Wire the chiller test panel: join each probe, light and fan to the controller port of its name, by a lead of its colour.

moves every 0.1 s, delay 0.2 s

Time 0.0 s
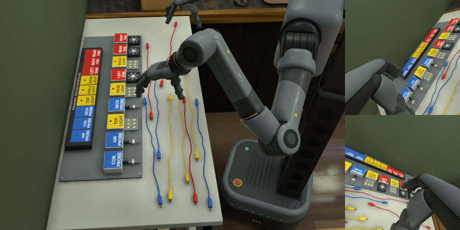C548 R511689536500600499406500534096t517487622i529606624m506607625r482607621e568645612 L492689444500600500595500467096t517513622i529394623m506393625r482393621e576700408

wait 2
Lr501511501
Lr504542495
Lr505563468
Lr504551450
Lr501523457
hold
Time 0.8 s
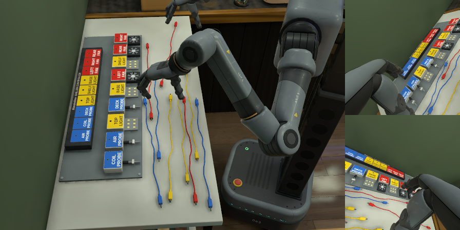C548 R511689536500600499406500534096t517487622i529606624m506607625r482607621e568645612 L492689444500600500595500467096t517513622i529394623m506393625r487450603e576700408

Lr500501493
Lr500499495
hold
Rr501490501
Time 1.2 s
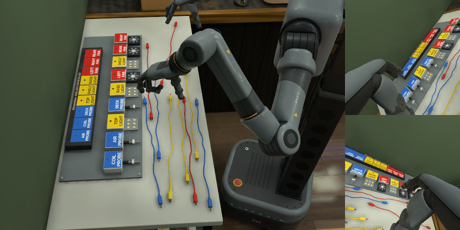C548 R511689536500600499406500534096t517487622i529606624m506607625r482607621e568645612 L492689444500600500595500467096t517513622i529394623m506393625r487461570e576700408

Rr504458495
Rr505437468
Rr503449449
Rr501478455
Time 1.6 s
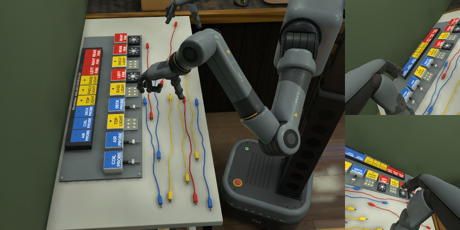C548 R511689536500600499406500534096t517487622i529606624m506607625r485577620e568645612 L492689444500600500595500467096t517513622i529394623m506393625r487459567e576700408

Rr500497477
Rr500500492
Rr500500497
B505500494
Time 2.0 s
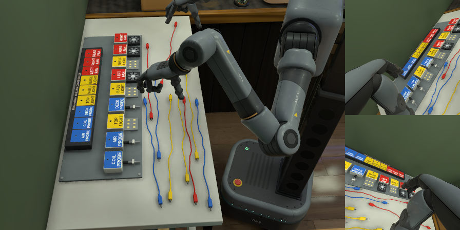C548 R511689536500600499406500534096t517487622i529606624m506607625r487540569e568645612 L492689444500600500595500467096t517513622i529394623m506393625r487459567e576700408

B516500479
L498500502 B530499460
R495503505 L494502505 B538498448
B539498448
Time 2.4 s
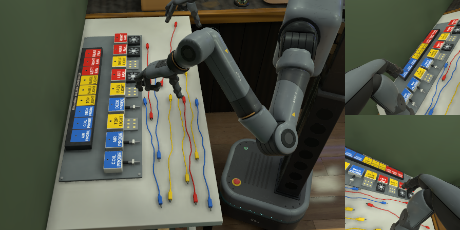C548 R509688540499600500407499537096t517487622i529606624m506607625r487540567e567645617 L487688449500600501593501464096t517513622i529394623m506393625r487459567e564700413

B531499460
B517499480
R507495493 L508497493 B504500499
B499500514
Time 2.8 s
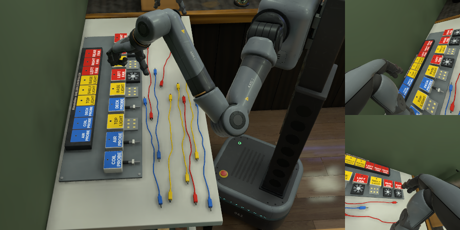C548 R497690566501600499413501550096t517487622i529606623m506607625r487540567e568645630 L462690479501600500587499451096t517513622i529394623m506393625r487459567e539700427

B499500525
R499500499 L500500499 B500500534
B501500541
B502500548
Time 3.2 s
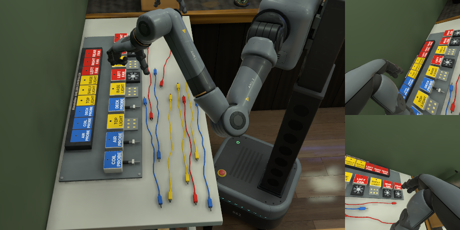C548 R498688558499600500411500546096t517487622i529606623m506607625r487540567e561645626 L468688470500600501590500455096t517513622i529394623m506393625r487459567e546700423

L501499498 B502500557
B502500565
R502499497 B501500571
B501500575
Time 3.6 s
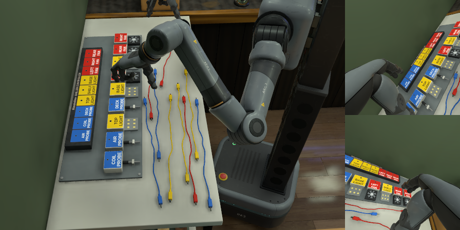C548 R492689541500600499405500532096t517487622i529606623m506607625r487540567e545645617 L476689449500600500595500470096t517513622i529394623m506393625r487459567e563700414

L500501500 B502500579
L501500500 B502500581
B502500583
B502500583
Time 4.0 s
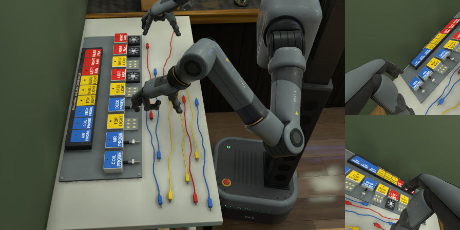C548 R491689514500600499400500510096t517487622i529606623m506607625r487540567e525645599 L496689420500600501600500492096t517513622i529394623m506393625r487459567e590701405

B502500582
B502500578
B502500574
B502500569
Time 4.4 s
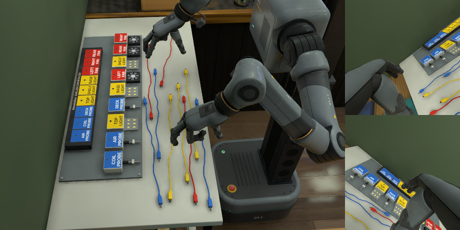C548 R497689484500600500401500485096t517487622i529606623m506607625r487540567e509645576 L524689395500600501599500516096t517513622i529394623m506393625r487459567e618700403

B501500563
B501500555
L499500501 B501500546
R500500502 B501500537
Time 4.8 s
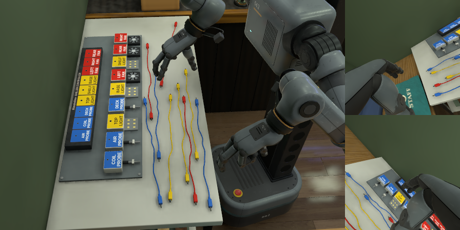C548 R507689462500600500406500466096t517487622i529606623m506607625r487540567e501645555 L552689380500600501594500535096t517513622i529394623m506393625r487459567e641700407

B501500528
R498500502 L499499501 B501500518
L499499501 B500500508
hold
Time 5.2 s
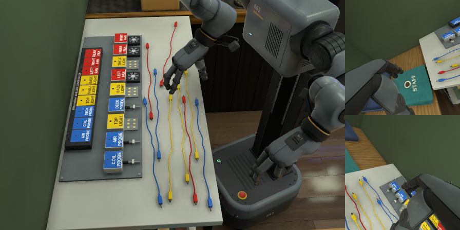C548 R514689452500600500410500456096t517487622i529606623m506607625r487540567e498645545 L566689375500600501589500545096t517513622i529394623m506393625r487459567e651700410

hold
hold
hold
R500500500
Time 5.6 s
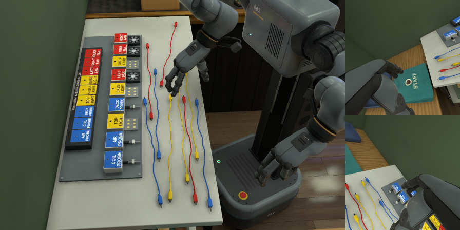C548 R514689452500600500410500455096t517487622i529606623m506607625r487540567e498645545 L567689375500600501589500546096t517513622i529394623m506393625r487459567e651700410

hold
hold
R500501500 L500501501
R500506500e500506500 L500506500e500506500
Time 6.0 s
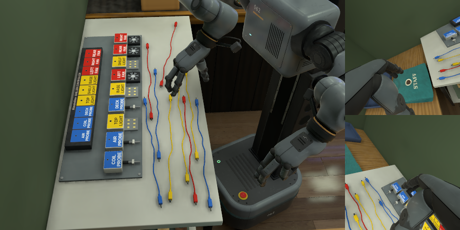C548 R514689452500600500410500456096t517487622i529606623m506607625r487540567e498645545 L567689375500600501589500546096t517513622i529394623m506393625r487459567e651700410

R500513500e500514500 L500513500e500514500
R500520500e500520500 L500520500e500520500
R500525500e500523500 L500525500e501523502
R500526500e500523500 L500525500e501523502
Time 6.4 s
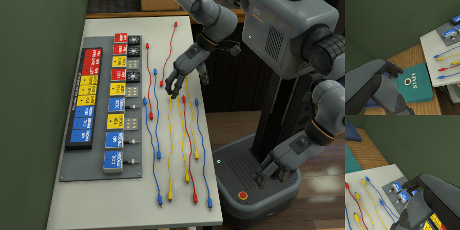C548 R514694452500600500410500456096t517487622i529606623m506607625r487540567e498650545 L567694375500600501589500546096t517513622i529394623m506393625r487459567e651705410

R500523500e500521500 L500523500e501522501
R500520501e500520500 L500520500e500521500
R500519501e500520500 L500520500e500520500
R500520500e500520500 L500520500e500520500
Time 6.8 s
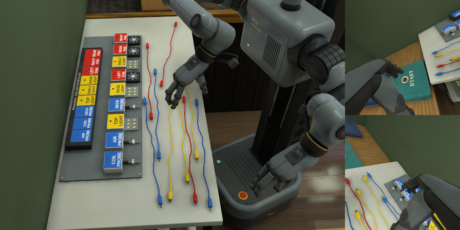C548 R514704452500600500410500456096t517487622i529606623m506607625r487540567e498659545 L567705375500600501589500545096t517513622i529394623m506393625r487459567e652715411

R500520500e500520500 L500520501e500520500
R500518500e500519500 L500518500e499519499
R500514500e501518500 L500514500e498517497
R500508500e501512500 L500508500e498511497
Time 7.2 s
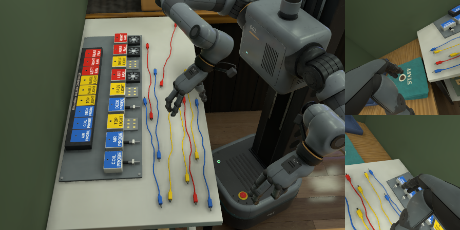C548 R514713452500600500410500456096t517487622i529606623m506607625r487540567e498668545 L567713375500600501589500546096t517513622i529394623m506393625r487459567e652724411

hold
hold
hold
hold
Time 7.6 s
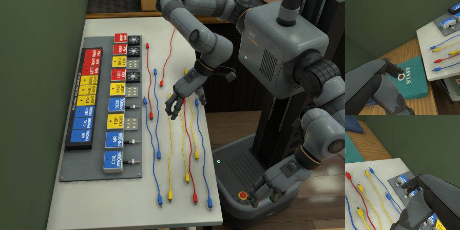C548 R514715451500600500410500456096t517487622i529606623m506607625r487540567e498671545 L567715375500600500589500546096t517513622i529394623m506393625r487459567e651727410

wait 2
L498500500499501500500
L495499499497502500500
L491499498495503500500
L488499498494504500500e494500497
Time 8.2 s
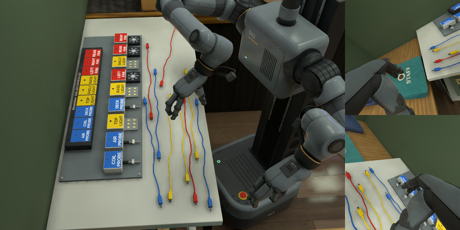C548 R514715452500600500410500456096t517487622i529606623m506607625r487540567e498671545 L567715374500600499589500545096t517513622i529394623m506393625r487459567e651726409

L485499498492506500500e492500496
L482499497490507500500e492499495
L479498496488509499500e491497494
L476497496486510499500e489497494
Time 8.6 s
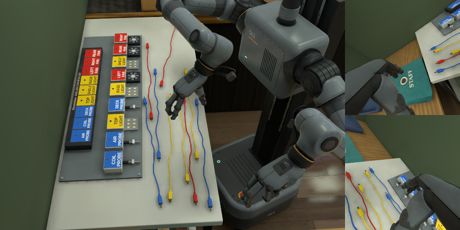C548 R514715452500600500410500456096t517487622i529606623m506607625r487540567e498671545 L561715373500599489593504538096t517513622i529394623m506393625r487459567e648726408

L473496497484511499500e489495493
L471496498482512499500e488496493
L469494498479513499500e487495493
L466492499477514498500e486494493
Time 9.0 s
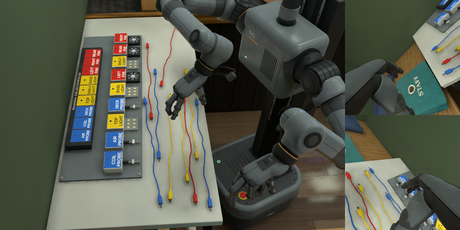C548 R514715452500600500410500456096t517487622i529606623m506607625r487540567e498671545 L550714371499595468597509522096t517513622i529394623m506393625r487459567e643723404

L464490501475516497500e485492492
L463489504473517497500e485493493
L462488507470518496500e486492493
L460485510467519496500e486490493
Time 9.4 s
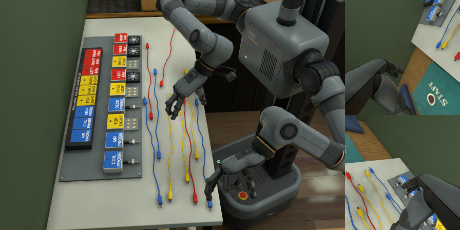C548 R514715452500600500410500456096t517487622i529606623m506607625r487540567e498671545 L535709369492578438600508496096t517513622i529394623m506393625r487459567e637720401

L460484513465520495500e486488493
L460483518463521494500e486487493
L460483523461521494500
L462484527459522493500
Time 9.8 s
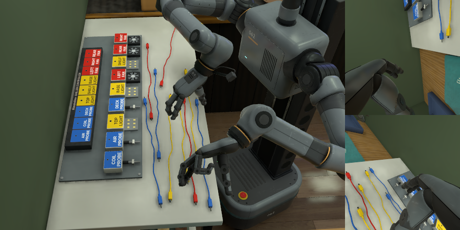C548 R514715452500600500410500456096t517487622i529606623m506607625r487540567e498671545 L518702373475542413594490468096t517513622i529394623m506393625r487459567e630714398

L464486533457522492500e489483495
L466490539455523492500e491481495
L469494544453524491500e492481496
L473501548452524491500e492482497
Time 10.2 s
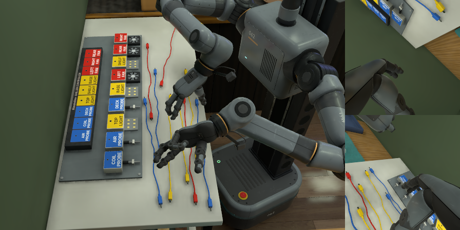C548 R514715451500600500410500456096t517487622i529606623m506607625r487540567e498671545 L501694386448491415578456457096t517513622i529394623m506393625r487459567e624707395

L478507552451524491500e494480497
L484516554450525491500e495480498
L485518547455527493500e495478498
L483510530469526495500e495476498
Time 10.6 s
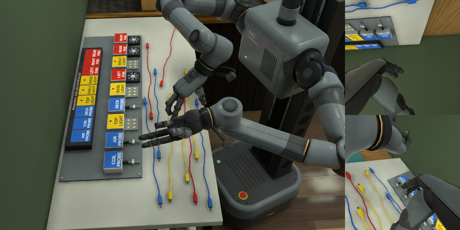C548 R514715452500600500410500456096t517487622i529606623m506607625r487540567e498671545 L489694408421453461557421478096t517513622i529394623m506393625r487459567e621699394

L481501510483524495500e493478500
R500499500 L482495498491521493500e493479500
L487497491493518489500e492479501
L493498487493517487500e495479501
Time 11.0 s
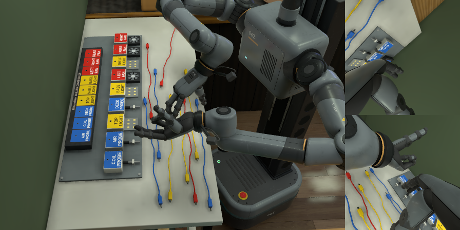C548 R514715452500600500410500456096t517487622i529606623m506607625r487540567e498671545 L481698420412454512546411494096t517513622i529394623m506393625r487459567e618690394

L499502488489516485500e494480502
L505505501478520486500
L512516518463526486500
L519527524453532486500
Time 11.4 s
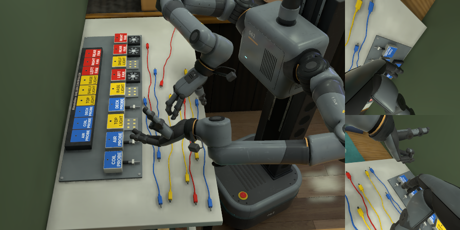C548 R514715452500600500410500456096t517487622i529606623m506607625r487540567e498671545 L479698417412475539527404498096t517513622i529394623m506393625r487459567e616682395

L524533514449532485500
L527533495450529483500e489479505
L529528477452525480500e489478506
L531520462454520478500e490478507
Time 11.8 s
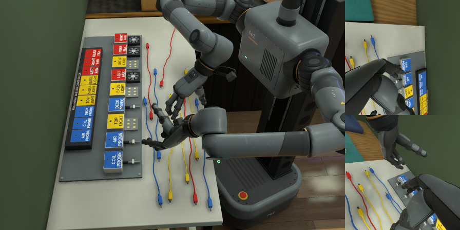C548 R514715452500600500410500456096t517487622i529606623m506607625r487540567e498671545 L489712424439532572517416552096t517513622i529394623m506393625r487459567e611674396

L531511453456516477500
L528505455458515478500
L522507465461519482500
L514512479465524484500
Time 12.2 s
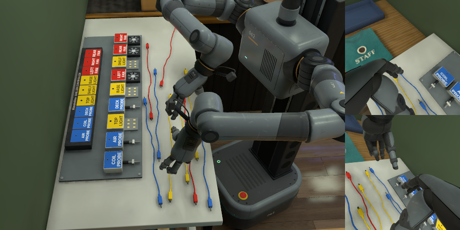C548 R514715452500600500410500456096t517487622i529606623m506607625r487540567e498671545 L504721406478587544517459589096t517513622i529394623m506393625r487459567e608666399

L508515488467528485500
L504514493470529487500
L501510494472527487500
L500505494473524488500
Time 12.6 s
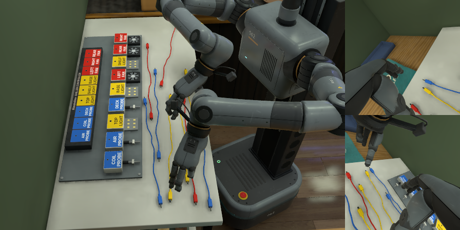C548 R514715452500600500410500456096t517487622i529606623m506607625r487540567e498671545 L511726395508600498546498589096t517513622i529394623m506393625r487459567e605664400

L499502496475522489500
L498500497477520490500
L496497498479518491500
L496496499482516491500
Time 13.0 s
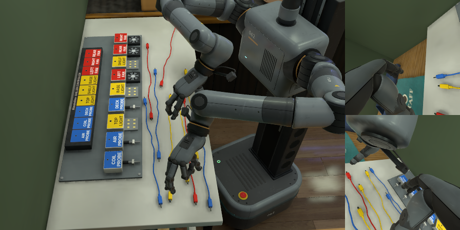C548 R514715452500600500410500456096t517487622i529606623m506607625r487540567e498671545 L511727391517589457575516564096t517513622i529394623m506393625r487459567e603663401

L496496500484513493500
L496496501486511494500
L497496502488509495500
L497496501490508496500
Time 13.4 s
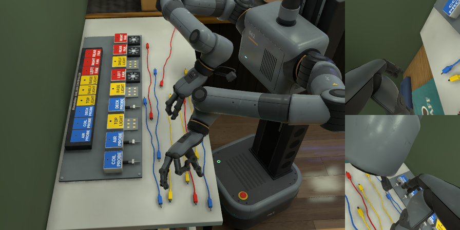C548 R514715452500600500410500456096t517487622i529606623m506607625r487540567e498671545 L510725389515572432589520540096t517513622i529394623m506393625r487459567e602662401

L498497501492506497500
L499498501495504498500
hold
L500499500499500500500
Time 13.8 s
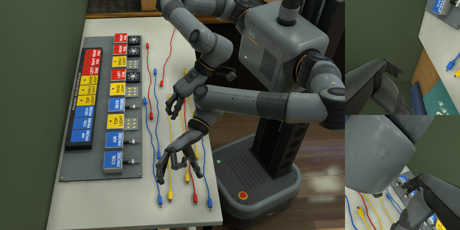C548 R514715452500600500410500456096t517487622i529606623m506607625r487540567e498671545 L508723389511561422594519528096t517513622i529394623m506393625r487459567e602662401

hold
hold
R500500504502501501500t500501500i500499500m500499500 L500501501t500499500i500501500m500501500
R500501509504503502500t500506502i499494501m500493500 L501503501t500494502i499506501m500507500
